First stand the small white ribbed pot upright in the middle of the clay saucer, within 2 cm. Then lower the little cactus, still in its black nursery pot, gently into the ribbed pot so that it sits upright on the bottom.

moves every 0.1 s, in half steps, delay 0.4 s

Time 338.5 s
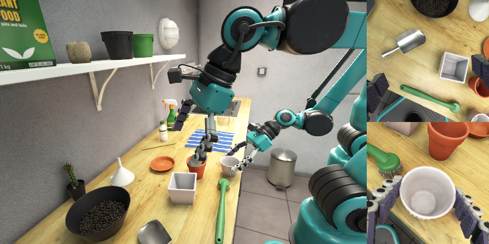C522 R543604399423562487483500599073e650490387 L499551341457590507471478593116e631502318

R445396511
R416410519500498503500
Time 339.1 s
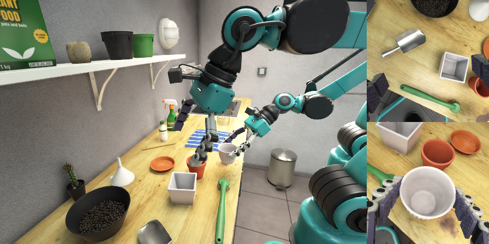C522 R539587400423563487483500599073e670492381 L499551341457590507471478593116e631502318

R372496531
R370496529
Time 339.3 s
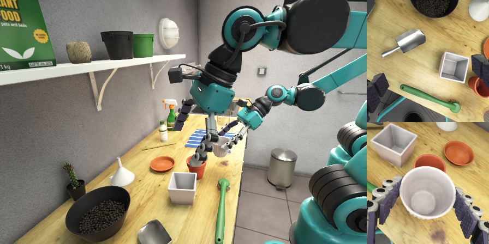C522 R533582401423562486483500598073e666491382 L499551341457590507471478593116e631502318

R370496529500498500500
R369498530
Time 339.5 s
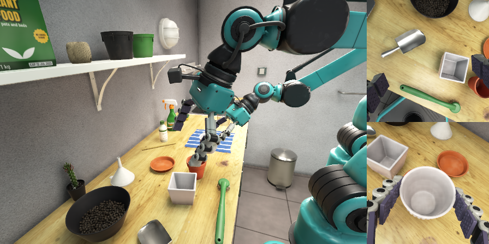C522 R523579404423562486482500598073e656490385 L499551341457590507471478593116e631502318

R375510531
R383532528
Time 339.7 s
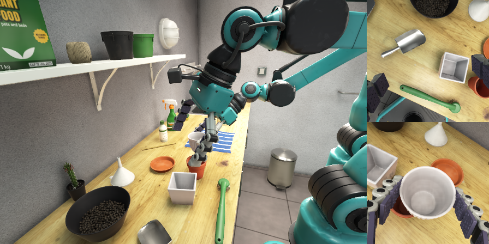C522 R509578407423562486482500598073e646490389 L499551341457590507471478593116e631502318

R406554523500500503500
R437572515
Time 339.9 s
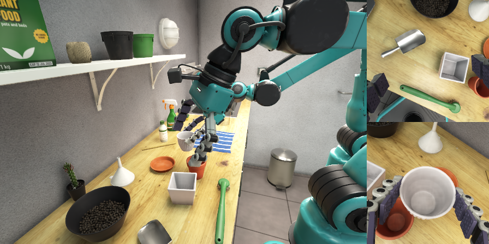C522 R499578409423562485482500598073e636492392 L499551341457590507471478593116e631502318

R467572509
R490558504
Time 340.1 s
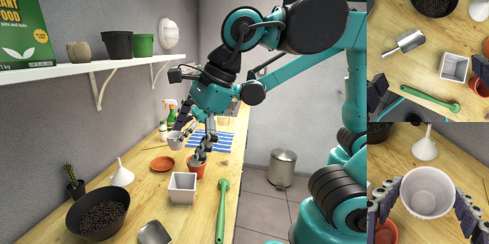C522 R488579412423562485481501598073e626494394 L499551341457590508471478593116e631502318

R500536500
R503516500
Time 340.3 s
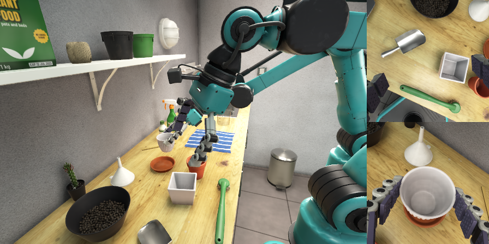C522 R478583414423562485481501598073e617498397 L499551341457590508471478593116e631502318

hold
hold
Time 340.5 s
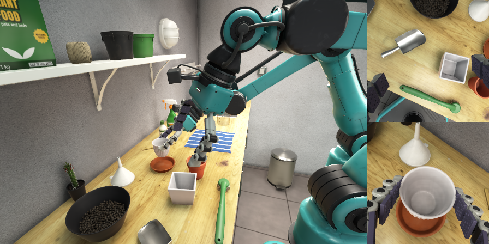C522 R475588415423562484481501598073e611501399 L499551341457590508471478593116e631502318

hold
hold
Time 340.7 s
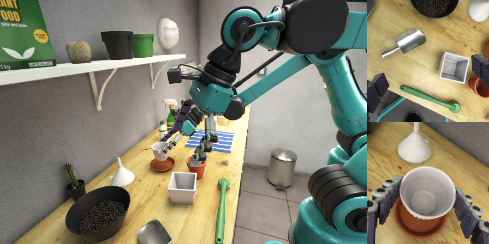C522 R474593415423561485481500598073e609502400 L499551341457590508471478593116e631503318

hold
hold
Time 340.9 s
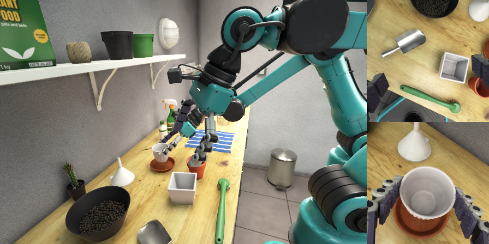C522 R474594415423561485481500598073e608503400 L499551341457590508471478593116e631502318

R504494502
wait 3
R503504500
R503516500
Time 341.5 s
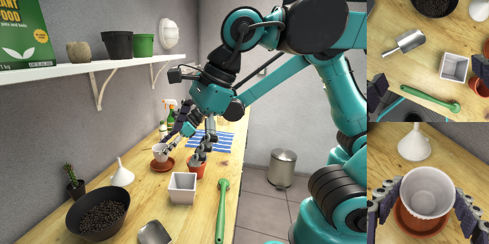C522 R474594415423562485481500598073e608503400 L499551341457590507471478593116e631502318

R503526500
R503532500
R503530500
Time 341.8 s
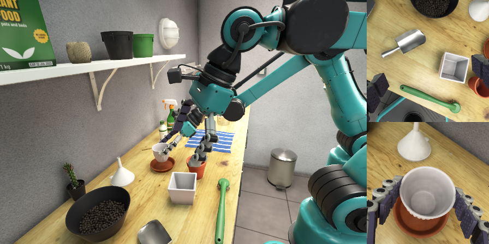C522 R474594416423562485481500598073e608502400 L499551341457590507471478593116e631502318

R503524500
R503514500
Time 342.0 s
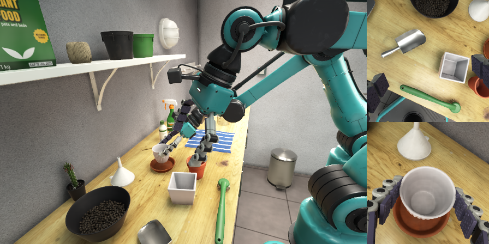C522 R474596416423562485481500598073e608503400 L499551341457590508471478593116e631502318

R503508500
hold
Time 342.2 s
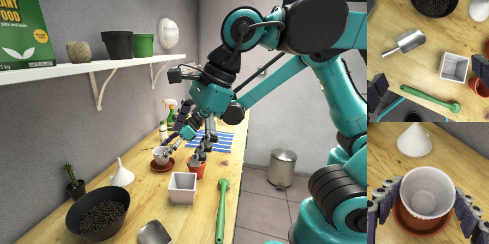C522 R474599416423561485481500598073e606504400 L499551341457590508471478593116e631502318

R503500500500500500516
hold
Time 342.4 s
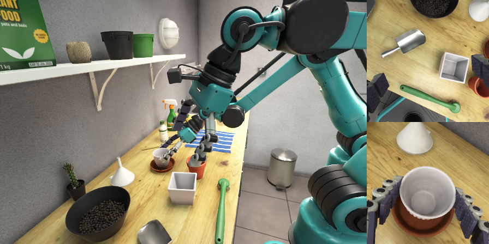C522 R474601416423561485481500598073e605505401 L499551341457590508471478593116e631502318

hold
hold
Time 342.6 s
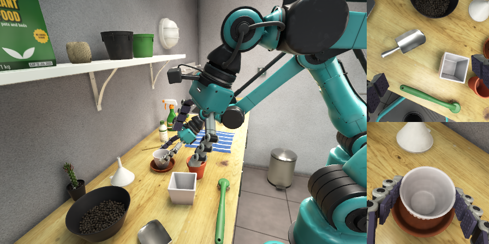C522 R474602416423561485481500598073e604505401 L499551341457590508471478593116e631502318

hold
hold
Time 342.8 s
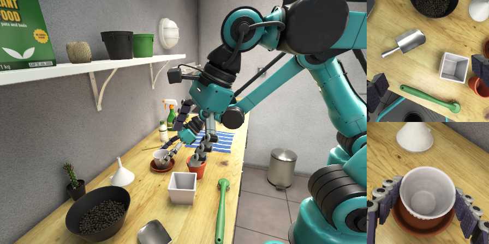C522 R474602416423562485481500598073e604505401 L499551341457590508471478593116e631502318

R510484502 L493502504500502503500
R518472505 L479508509497504506494
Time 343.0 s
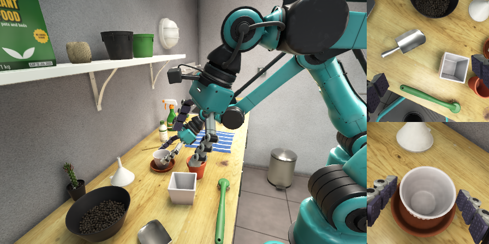C522 R474602416423562485481500598089e604505401 L499551341457590507471478593116e631502318

R537450509 L453518517495506510500
R555434517500502500500 L430528525494510514489
R581430533500504500500 L407538533491512520500
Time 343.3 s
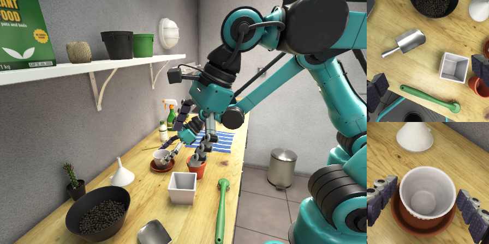C522 R474602416423562485481500598089e604505401 L499551341457590507471478593116e631502318

R599434546500506500500 L393544541491516522495
R613444558500506500500 L384548544489516524500
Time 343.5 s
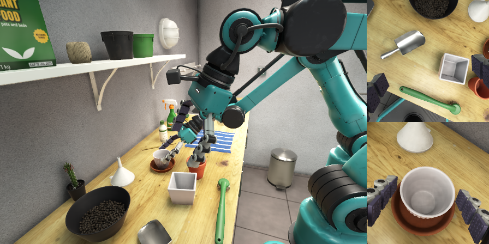C522 R475601416423562485481500598089e605504401 L497552342456590508472478593116e630502318

R619450564500506500500 L381550546489516527495
R620456568500508500500 L380550545489516527500
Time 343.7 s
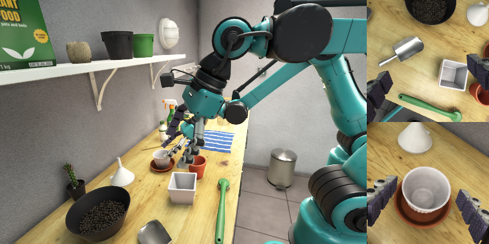C522 R479596417423562485481500598089e610502400 L492554344454588507474479594105e627500317

R621456567499508501500 L380550545489518527495
R621456567500508500500 L381548544488518525500
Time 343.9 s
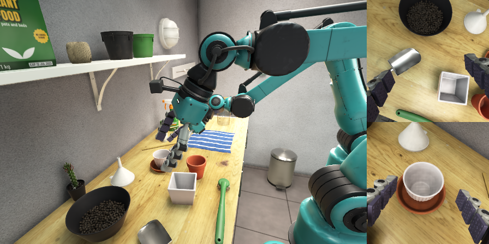C522 R486591420423562486483500598089e618498399 L483558347449586507479480596099e620497318

R620456565500508500500 L380550545488518525494
R620456565501508501500 L381550544488516525500
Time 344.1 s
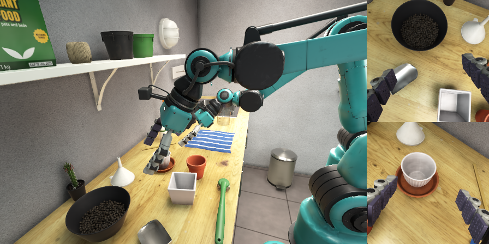C522 R496586425423562488484500599089e626494398 L473562351444582507485482597094e611494319

R618458567501508501500 L380550545491516525495
R612460562500508500500 L380550545491516525500
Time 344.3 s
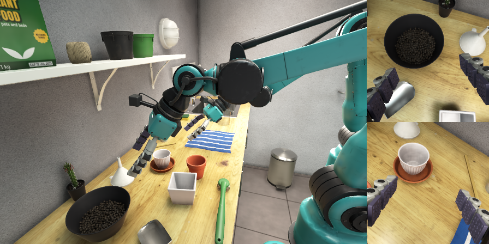C522 R503584430422562489486500599089e634492396 L466566353439579507489484598091e602492321

R602464558500508500500 L381548544489516524497
R578470545 L387546541489516524500
